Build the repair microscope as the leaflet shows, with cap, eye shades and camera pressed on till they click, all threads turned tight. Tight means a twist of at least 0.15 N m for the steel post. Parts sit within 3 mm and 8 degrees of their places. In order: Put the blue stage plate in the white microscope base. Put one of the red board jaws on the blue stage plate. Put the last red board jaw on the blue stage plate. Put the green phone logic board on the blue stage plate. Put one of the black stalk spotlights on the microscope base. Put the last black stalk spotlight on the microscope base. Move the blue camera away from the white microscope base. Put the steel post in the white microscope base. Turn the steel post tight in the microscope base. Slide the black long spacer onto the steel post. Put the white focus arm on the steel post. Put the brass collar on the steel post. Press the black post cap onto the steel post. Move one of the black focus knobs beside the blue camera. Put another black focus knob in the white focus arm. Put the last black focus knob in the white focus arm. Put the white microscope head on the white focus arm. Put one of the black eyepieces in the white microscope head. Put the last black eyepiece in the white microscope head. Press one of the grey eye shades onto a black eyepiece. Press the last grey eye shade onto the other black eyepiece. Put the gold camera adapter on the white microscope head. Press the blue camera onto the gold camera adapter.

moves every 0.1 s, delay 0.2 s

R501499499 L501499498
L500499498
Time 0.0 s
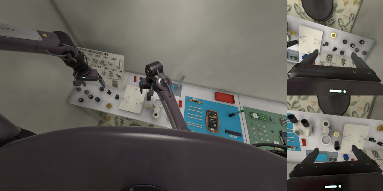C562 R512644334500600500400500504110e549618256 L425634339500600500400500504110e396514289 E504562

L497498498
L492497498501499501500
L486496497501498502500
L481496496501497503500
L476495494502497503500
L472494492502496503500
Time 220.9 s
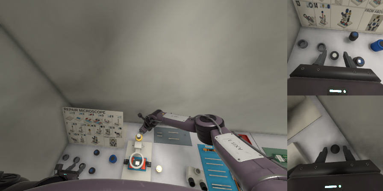C548 R498704347472594519556500583051e563591295 L401694279504577564600500494055e376571250 E505548

hold
hold
R501499499500500500460
R501499499500500500460
R501499499500500500460
R501499499500500500460
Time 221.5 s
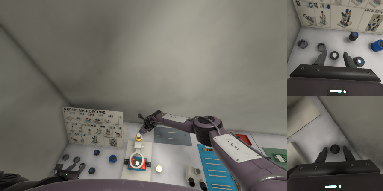C548 R498704347472594519556500583044e563591295 L401694279504577564600500494055e376571250 E505548

R501499499500500500468
hold
R501498499
R501492499
R501485498500499500500
R500476495500493499500
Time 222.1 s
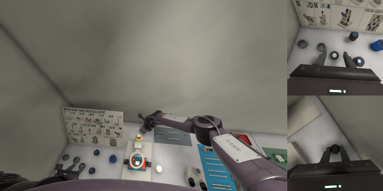C548 R498703347472594519556500583031e564591296 L401694279504577564600500494055e376571250 E505548

R500467491500485498500
R499457486499476497500
R499448483498469496500
R498443482498465497500
R497443480498463498500
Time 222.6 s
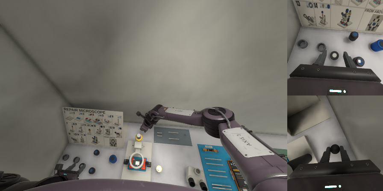C548 R498686342471595511531498595031e572576302 L401694279504577564600500494055e376571250 E505548

R497444476498462499500
R496447471498463501500
R495454465498466502500
R494463460498471503500
R494473462498477503500
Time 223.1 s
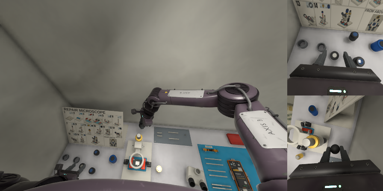C548 R496656330473596489463500593031e575554307 L401694279504577564600500494055e376571249 E505548

R496482468498483503500
R498494478499490502500
R499504488500495501500
R499508494
R500507498
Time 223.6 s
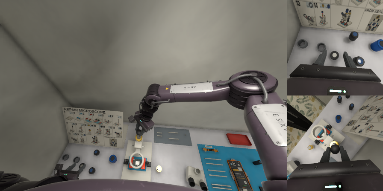C547 R494647314474594478435499576031e576550307 L401694280504577564600500494055e376571250 E505548

R501506499
R501504499
hold
hold
hold
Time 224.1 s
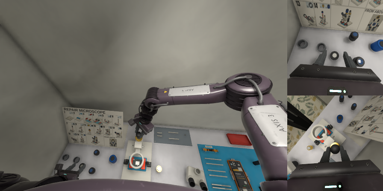C548 R493650313474594478434499575031e575551307 L401694279504577564600500494055e376571250 E505548

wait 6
R501500498503500500500e498496500
R501501497508500500500
R502502496511500499500
R502502496510500499500
R501503497508500499500
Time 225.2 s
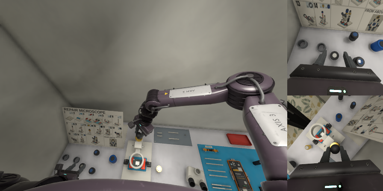C548 R494651313475596489434491575031e576550307 L401694279504577564600500494055e376571250 E505548

R501503498
R501503499
hold
R501501500
R501501502
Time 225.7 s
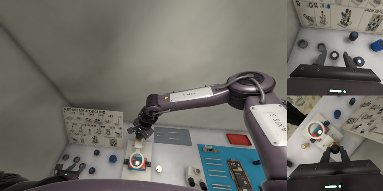C548 R494652313475597494434488574031e576550307 L401694280504577564600500494055e376571250 E505548

R502501504
R502501504
R501500503
R502500504499500500500
R502500504497500501500
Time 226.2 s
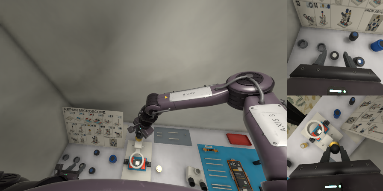C547 R494653314475597493434488574031e576550307 L401694280504577564600500494055e376571250 E505548

R502501503495501501500
R501502502493501501500
R501502501493501501500
R501502499494500500500
R501502499496500500500
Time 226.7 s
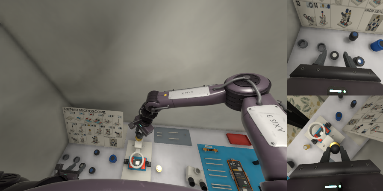C547 R494654314474595481434496575031e575552307 L401694280504577564600500494055e376571250 E505548

R501502498
R501503498
L501499499
hold
hold
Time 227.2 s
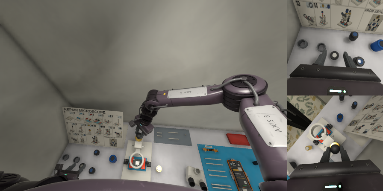C547 R493654314474594478434499575031e574553307 L401694280504577564600500494055e376571250 E505548

R501506498
R501508498
R502511498
R502514498
R501515499
R502516499
hold
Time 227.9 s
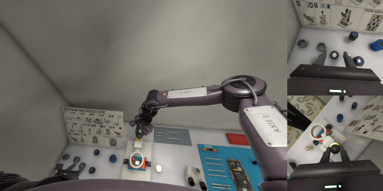C547 R493655315473594478434499575031e573554308 L400694280504577564600500494055e376571251 E505548

hold
R502510498
R502507498
R502504498
R502502498500500499500
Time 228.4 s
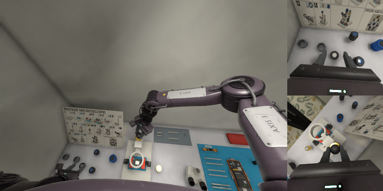C547 R493655314473594478434499575031e574554308 L400694280504577564600500494055e376571250 E505548

hold
R501501498
hold
hold
L501504499
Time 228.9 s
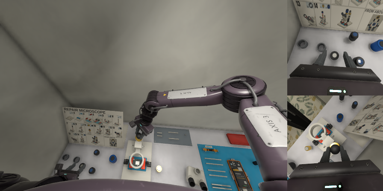C547 R493655314473594478434499575031e574553307 L400694280504577564600500494055e376571250 E505548

L500509498
L500515498
L500519499
L501517499e508517506
L501511499
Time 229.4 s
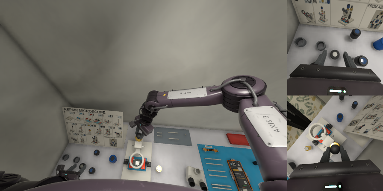C548 R493655314473594478434499575031e574553307 L400700279504577564600500494055e379577251 E505548

L501505500
hold
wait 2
R502501498499500499521 L501499499500500500460
L501499499500500500460
L500499499500500500460
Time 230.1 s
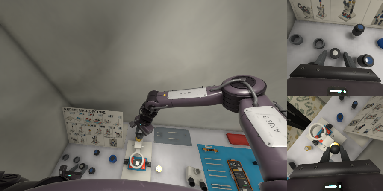C548 R493655314473594478434499575031e574553307 L401703279504577564600500494055e380580252 E505548

L501500499500500500460
R501501498 L501500499500500500464
R500500499500500500500
R501497499 L501497499
R501492499 L501491499
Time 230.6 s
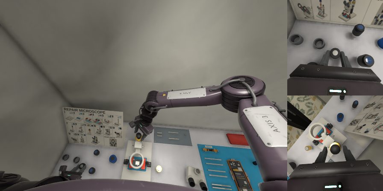C548 R494656313474594478434500575052e574554307 L400703279504577564600500494035e380580252 E505548

R501486498 L504486492500502500500e494489493
R501481498 L509485478500505500500
R503482498500501500500 L518486465500508500500
R506489497500502500500 L529487457500511500500
R517496494500507499500 L542489460499514500500e501505490
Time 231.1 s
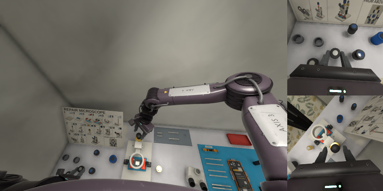C548 R494649313474594478434500576052e576550307 L405697271509577563599500487035e378576248 E505548

R533502490501514499500 L553491474500517500500
R546507487501519499500 L559495490500518500500
R553509485500522499500 L560499504500517500500
R553508484500523500500 L553502511501515500500
R552508484500523500500 L542504513501513499500
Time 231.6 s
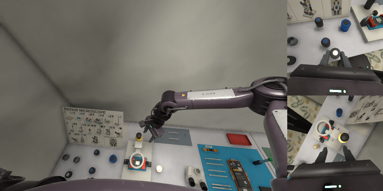C547 R512650309471595487458500591052e597551299 L433694261526578557591500458035e380580248 E505548

R548508484500522500500 L528506510501509499500
R543507486500520501500 L516510505500505500500
R537506488500516501500 L507511502500503500500
R530504490500513501500 L502509500
R521503493500509501500e514498477 L499507500
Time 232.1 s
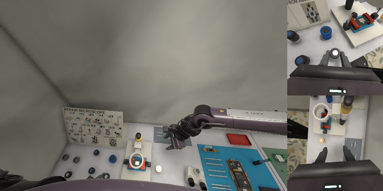C547 R537654302466594499496500600052e621553276 L446698266536577553583500444035e382586251 E505548

R513502496500506500500 L500505499
R507501498500503500500 L500503499
hold
hold
hold
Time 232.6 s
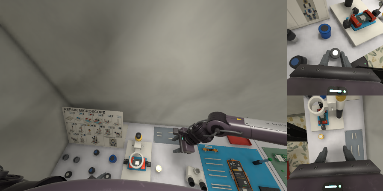C547 R544655301465594503506500600052e626553269 L446700267536577553583500444035e383587251 E505548

hold
L500500499
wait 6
L499500498502500498500
L499500497504500497500
L499501498504499498500
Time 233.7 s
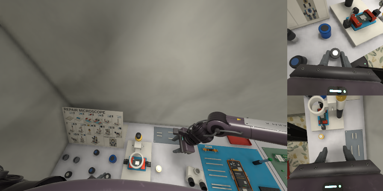C547 R544655300466594502506500600052e625553269 L446701266537575555583500444035e383588251 E505548

L500502499
L500503499
L500503500
L500503499e502502504
L500502499
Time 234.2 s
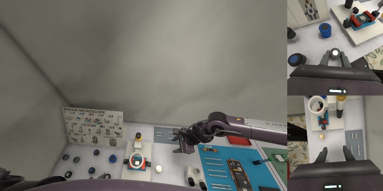C547 R544655301466594502506500600052e626553269 L446702266537573557583500445035e385590250 E505548

hold
hold
hold
L500500499500500500521
hold
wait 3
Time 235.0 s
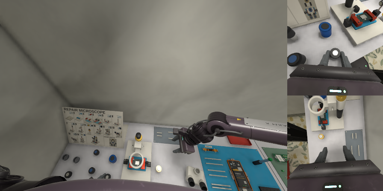C547 R544655301466594502506500600052e626553269 L446703266537573557583500445035e385591250 E505548

hold
hold
hold
L500497499
L500491499
L501485499
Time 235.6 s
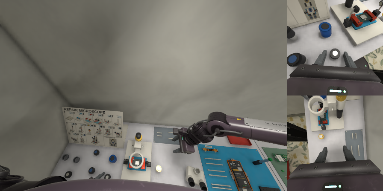C547 R544655301466594502506500600052e626553269 L446702266537573557583500445056e385591250 E505548

L501482499
L499483502499499500500
L497487507498497500500
L492489519494492500500
L486488536489483501500
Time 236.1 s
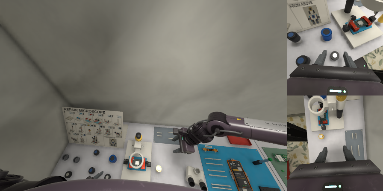C547 R544655301466594502506500600052e626553269 L445694268536574556585499447056e381584251 E505548

L481487549486477502500
L479488554485474503500
L479489552486474504500
L481490548488475504500
L483491541491478504500
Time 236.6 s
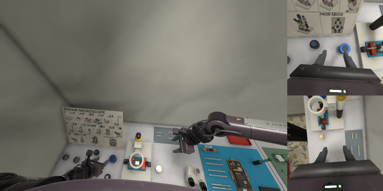C548 R544655300466594502506500600052e626553269 L434687295509589545599495492056e376569254 E505548

L485494533493482504500
L489496523495486503500
L494497514497491502500
L497499507499495501500
hold
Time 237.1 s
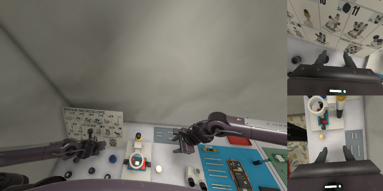C548 R544655300466594502506500600052e626553268 L427685310493593537598500518056e377569259 E505548

hold
hold
B496500500
B485500500
B471500500
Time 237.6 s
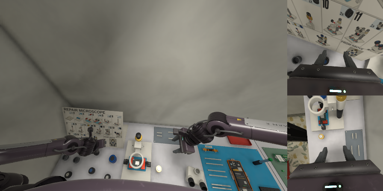C548 R544655300466594502506500600052e626553268 L427685310493593536598500520056e377569259 E505548

L500498494500500500500 B457501500
B447501499
B443501499
B444500500
B450500500
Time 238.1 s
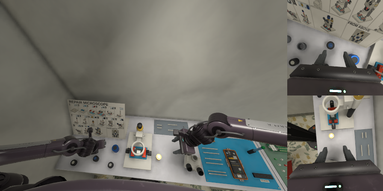C547 R544655299466594503506499600052e626553268 L427685309493593536598500520056e377569259 E505548

B461500500
B475501500
B489500500
hold
L500500502
